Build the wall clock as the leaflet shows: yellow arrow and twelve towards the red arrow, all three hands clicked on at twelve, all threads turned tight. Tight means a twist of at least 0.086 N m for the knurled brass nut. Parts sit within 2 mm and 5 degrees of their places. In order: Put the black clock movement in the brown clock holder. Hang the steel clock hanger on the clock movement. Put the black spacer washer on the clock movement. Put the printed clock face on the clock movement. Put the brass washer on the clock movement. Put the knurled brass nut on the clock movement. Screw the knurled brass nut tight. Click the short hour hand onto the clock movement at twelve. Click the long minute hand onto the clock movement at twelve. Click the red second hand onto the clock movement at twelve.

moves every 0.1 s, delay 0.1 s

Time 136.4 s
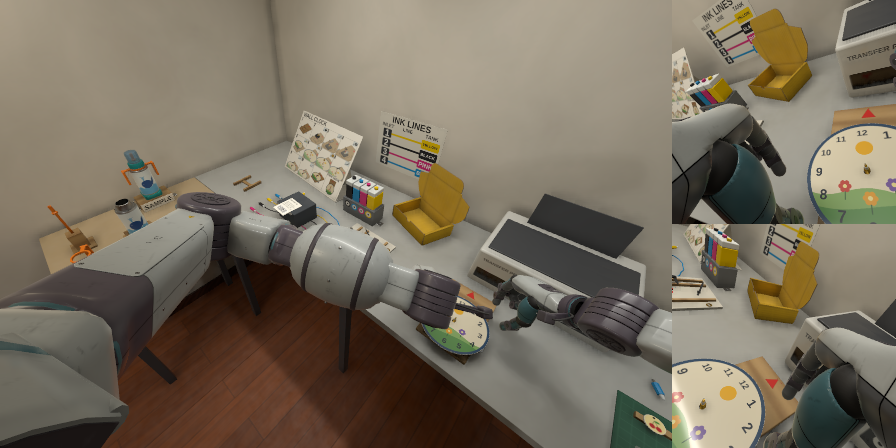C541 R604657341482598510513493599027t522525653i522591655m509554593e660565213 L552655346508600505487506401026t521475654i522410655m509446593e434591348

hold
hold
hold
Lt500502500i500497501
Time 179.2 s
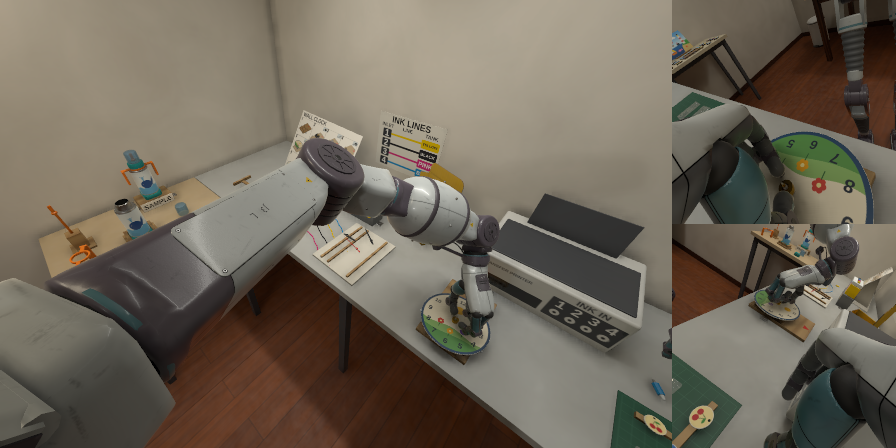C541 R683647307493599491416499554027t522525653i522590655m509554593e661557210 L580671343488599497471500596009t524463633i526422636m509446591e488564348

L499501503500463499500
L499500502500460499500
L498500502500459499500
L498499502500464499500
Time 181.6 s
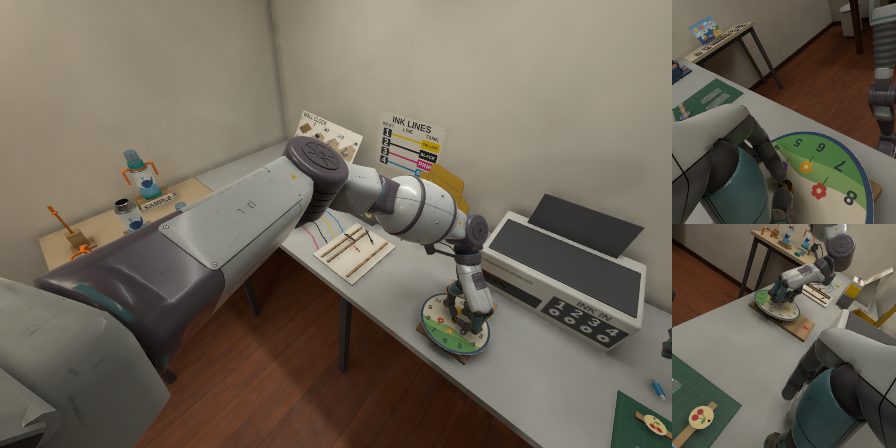C541 R683647307493599491416499554027t522525653i522590655m509554593e662557210 L580671343489599497479501598002t524460633i528429635m509446587e493566346

L500501498501536501500m500500496e535509481
L500501500501521502500
L500501500m500500496
hold
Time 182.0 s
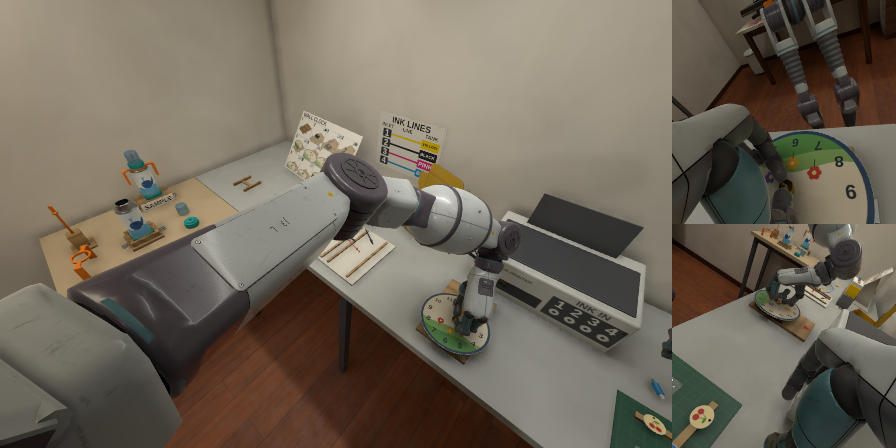C541 R683647307493599491416499554027t522525653i522590655m509554593e662557210 L580671342489599502521500598002t524460633i528429636m509446583e502569341

hold
L500501501500500500500t501492497m500498498
Lt501491497i501509496
Le504492500
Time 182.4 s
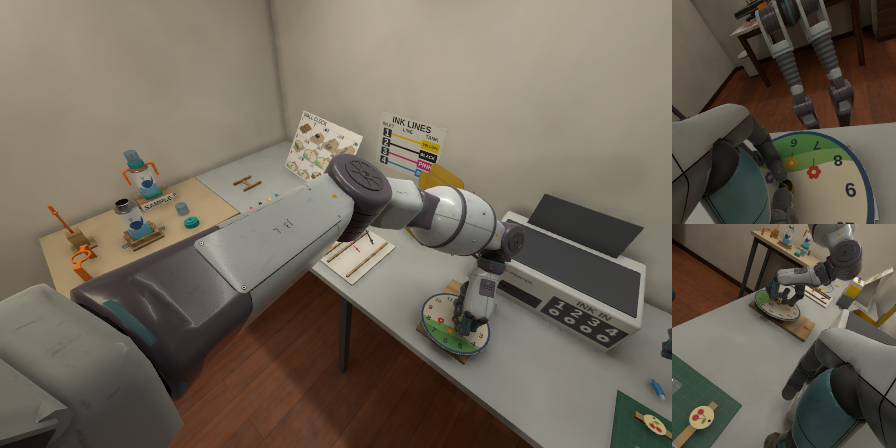C541 R683647307493599491416499554027t522525653i522590655m509554593e662557210 L580671342488599503522500597002t524460633i528429636m509445579e503569341

Le508486499
L500501501500499500500t501495498i501505497
L500501501500498500500t500500499i500501500
L500501501500498500500t500501500i500499500
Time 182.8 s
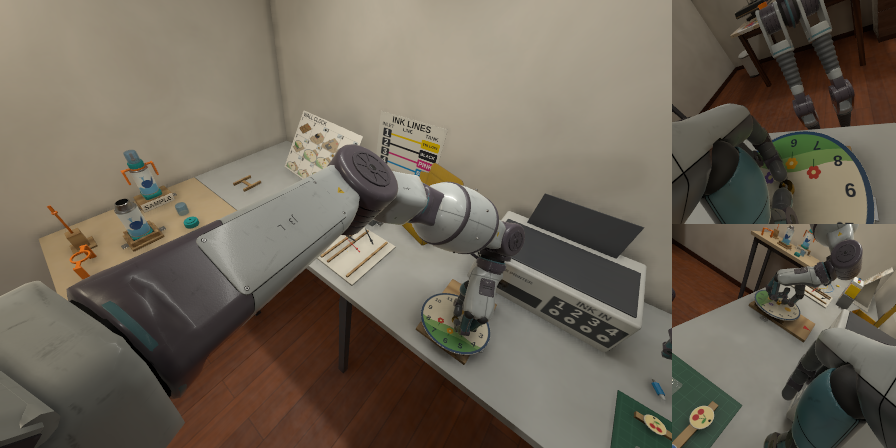C541 R683647307493599491416499554027t522525653i522590655m509554593e662557210 L580671342488599502521500598002t524460633i528429636m509444579e504565341

L500501501500498500500e495506501
L500500500500498500500t500502500i500498500e493509502
L500500500500497500500t500502500e493509502
L500499500500496500500t500505500i499495500m500501502e494505502
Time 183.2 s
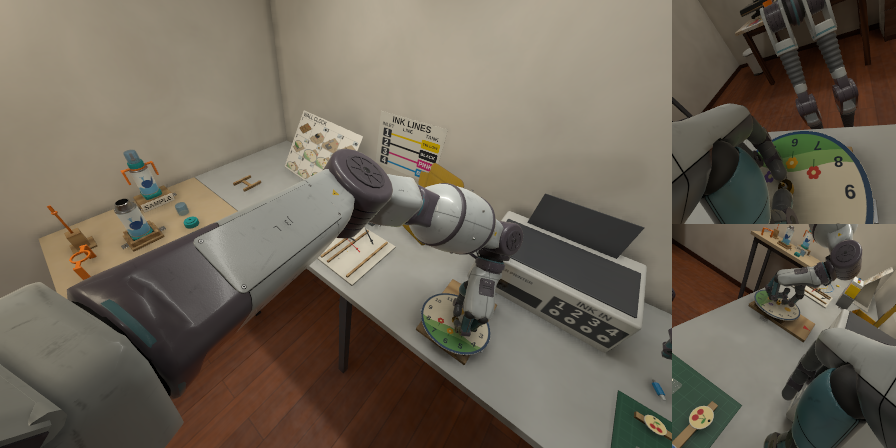C541 R683647307493599491416499554027t522525653i522590655m509554593e662557210 L580671342488599502518500598005t524461633i528427636m509444579e502567341

L500500500500495500500i499493499m500501507e494503503
L500501500500490500500t500502500m500500507e490501505
L500501501500482500500t500499500i499497500m500500508
L500499503500473500500m500500507
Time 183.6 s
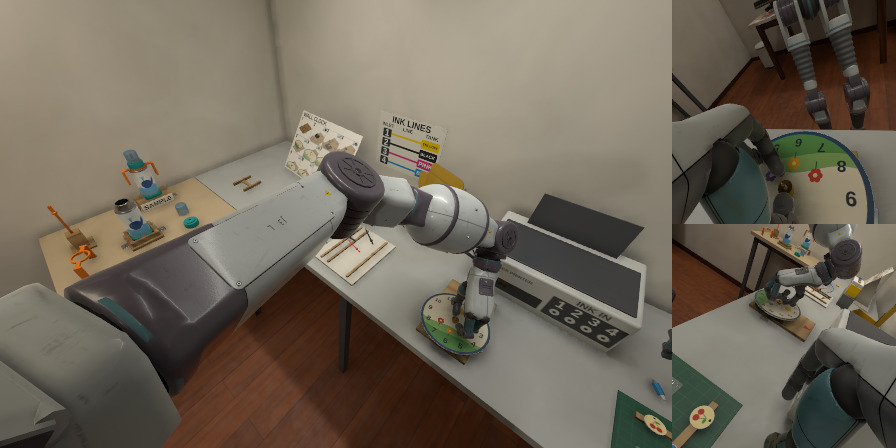C541 R683647307493599491416499554027t522525653i522590655m509554593e662557210 L580671342488599501508500600011t524465633i527421635m509445586e500568342

L500500502500465499500m500501506
L499500502499459499500
L499499503499454499500
L498500503499452499500
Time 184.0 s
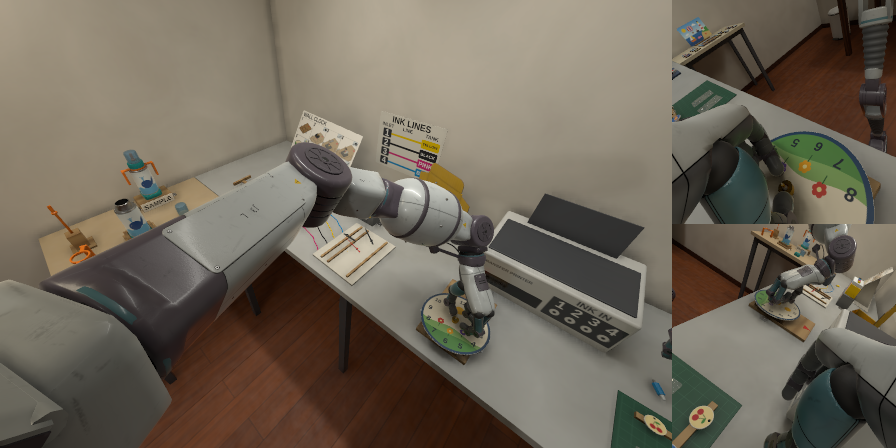C541 R683647307493599491416499554027t522525653i522590655m509554593e662557210 L580671343488599495458499591010t524463633i526420635m509446592e487567348

L498500502500453499500
L498499502500455498500e464471513
L499499502500458498500
L498499501500460498500
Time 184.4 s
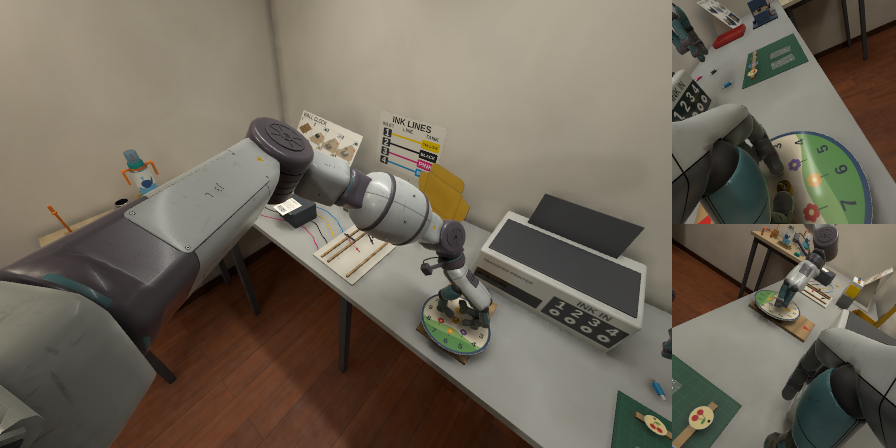C541 R683646307493599491416499554027t522525653i522590655m509554593e662557210 L580671344493599489412499547010t524463633i526420635m509446593e470559354

L499499500500463499500
L498499501500470499500
L499500501501481499500
L498501501501489499500
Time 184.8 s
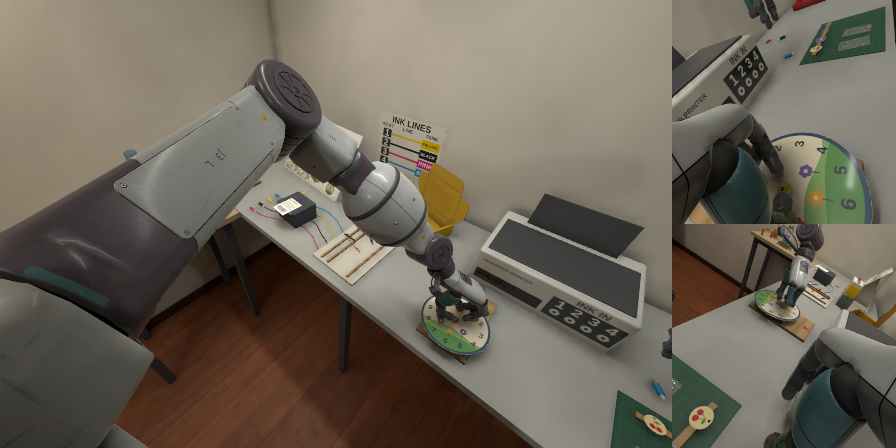C541 R683647307493599491416499554027t522525653i522590655m509554593e662557210 L580671344499599487400500502010t524463633i526420635m509446593e474539354

L499500501501493500500
L499499502501494500500
L500500500500495500500
L500500499500495500500e507493497
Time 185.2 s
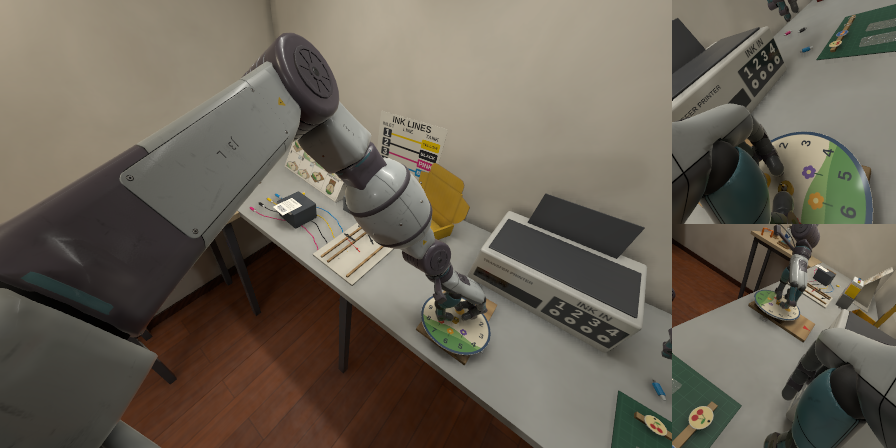C541 R683646307493599491416499554027t522525653i522590655m509554593e662557210 L579671344502599488400500491010t524463633i526420635m509446593e481530351

L501499499500494500500e504495498
L499500501501494500500e501497499
L498501501501494501500e500498499
L498501500500494501500
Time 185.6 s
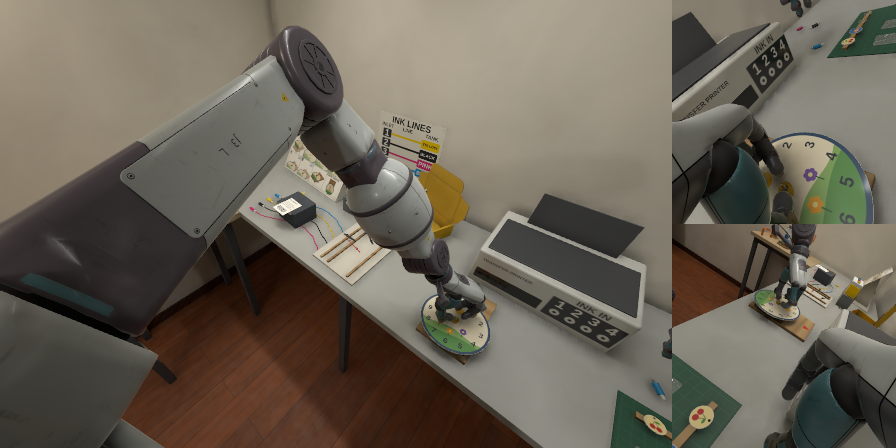C541 R683647307493599491416499554027t522525653i522590655m509554593e662557210 L579671344502599488402500483010t524463633i526420635m509446593e482529351

L500500499500494500500
L500500500500485500500
L499500500500474500500e505496498
L499499500500466500500e498504502
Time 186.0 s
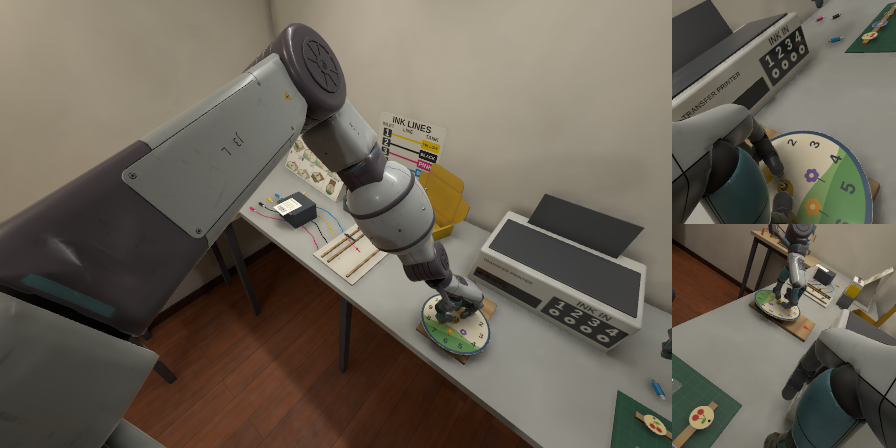C541 R683647307493599491416499554027t522525653i522590655m509554593e662557210 L579671344504599488405500468010t524463633i526420635m509446593e483528350

L497501499501462500500e488520507
L497501498501459500500e480538510
L497500498501457501500e474556511
L497501498500455501500e478569507
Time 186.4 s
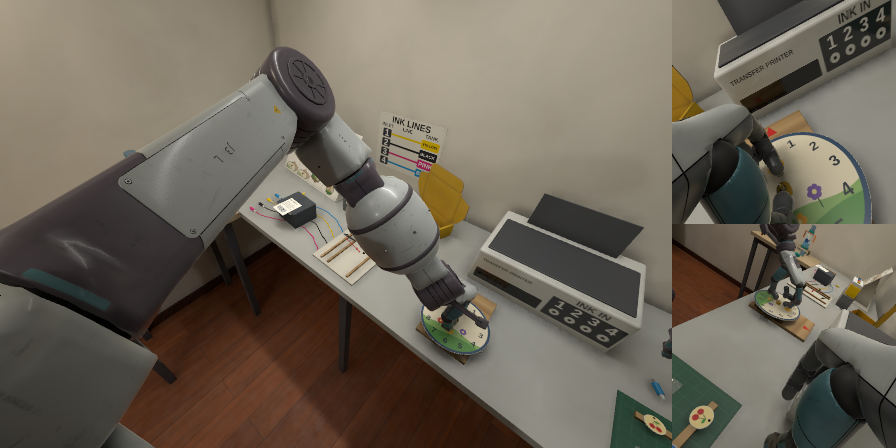C541 R683647307493599491416499554027t522525653i522590655m509554593e662557210 L579671344510599492436500423010t524463633i526420635m509446593e479535353

L497502497500454501500e489573500
L499500497501455500500e502566493
L500500497502458500500e511559488
L501501497502464501500
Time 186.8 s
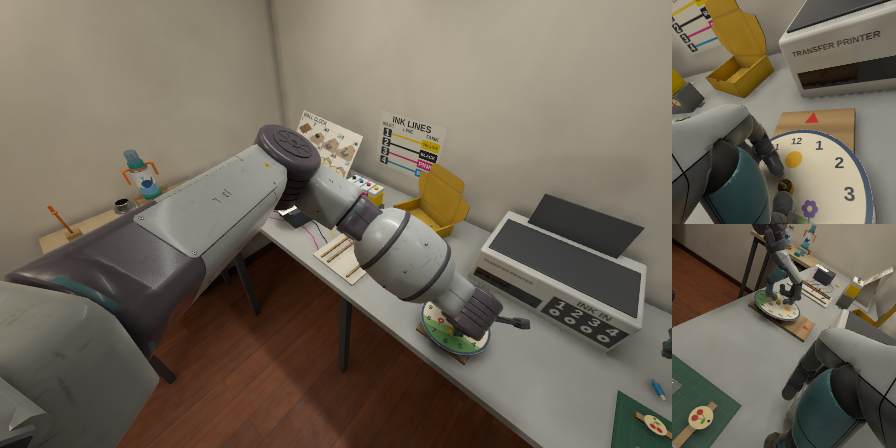C541 R683647307493599491416499554027t522525653i522590655m509554593e662557210 L578671343513599498493499400010t524463633i526420635m509446593e473562353

L501500498501470501500
L501500499501480501500
hold
hold
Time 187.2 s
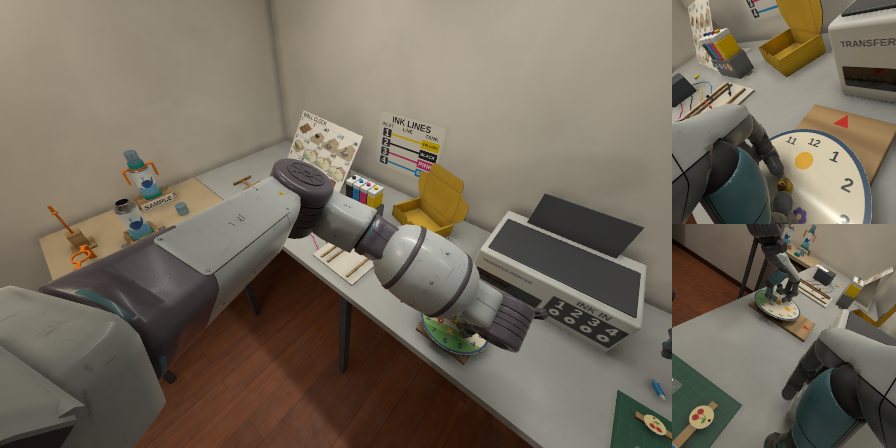C541 R683647307493599491416499554027t522525653i522590655m509554593e661557210 L578671343511599503530499404010t524463633i526420635m509446593e479575349

hold
hold
Le495512499
Le488527496
L500501500e483538493
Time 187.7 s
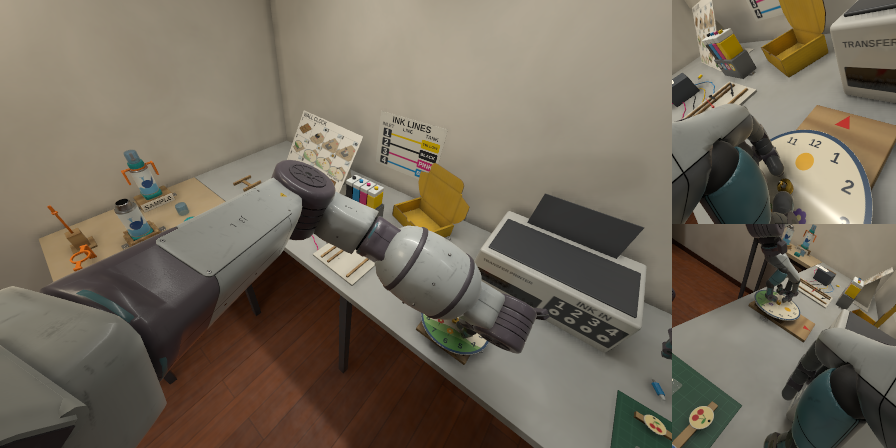C541 R683647307493599491416499554027t522525653i522590655m509554593e662557210 L578671343511599503529500404010t524463633i526420635m509446593e477580348

Le483540490
Le484540487
Le486540486
Le487539484
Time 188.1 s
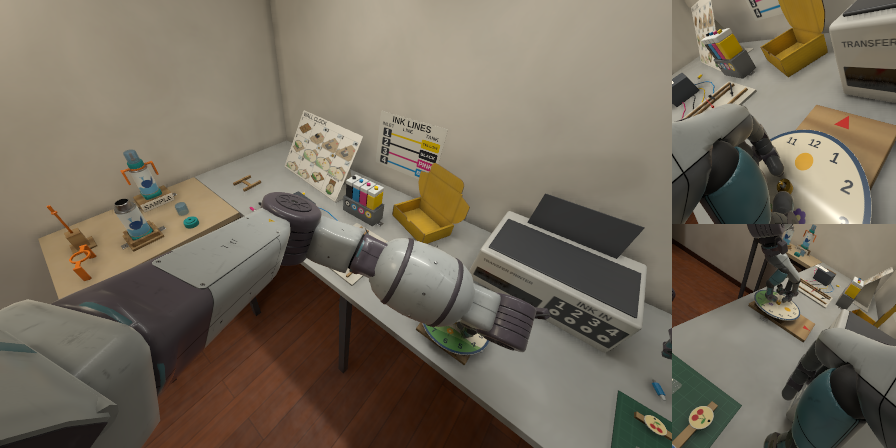C541 R683647307493599491416499554027t522525653i522590655m509554593e662557210 L578671343511599503529500404010t524463633i526420635m509446593e472596343

Le488539482
L501500500501500499500e490537480
Le492536479
Le493536477
